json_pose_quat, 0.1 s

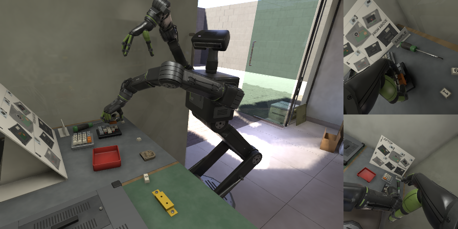R 427 33 400, 0 0 -100, 100 0 0, 96, tips 15 -12 123, 21 106 124, 4 106 125, -13 107 122, -28 104 102. L 556 -47 43, -1 0 -100, -99 -10 1, 19, tips 17 -23 106, 17 -69 108, 7 -43 72, -10 -41 63, -21 -39 58. Base. Camera 607 889 456, -35 -86 -37, -93 36 4
{"right": {"position": [0.427, 0.033, 0.400], "rotation": [0.000, -0.707, -0.707, 0.001], "gripper": 0.096, "thumb": [0.015, -0.012, 0.123], "index": [0.021, 0.106, 0.124], "middle": [0.004, 0.106, 0.125], "ring": [-0.013, 0.107, 0.122], "little": [-0.028, 0.104, 0.102]}, "left": {"position": [0.556, -0.047, 0.043], "rotation": [0.001, 0.742, -0.670, -0.004], "gripper": 0.019, "thumb": [0.017, -0.023, 0.106], "index": [0.017, -0.069, 0.108], "middle": [0.007, -0.043, 0.072], "ring": [-0.010, -0.041, 0.063], "little": [-0.021, -0.039, 0.058]}, "base": [0.000, 0.000, 0.000]}

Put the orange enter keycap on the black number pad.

{"right": {"position": [0.427, 0.032, 0.400]}, "left": {"position": [0.556, -0.046, 0.033], "gripper": 0.017, "index": [0.017, -0.068, 0.107]}}
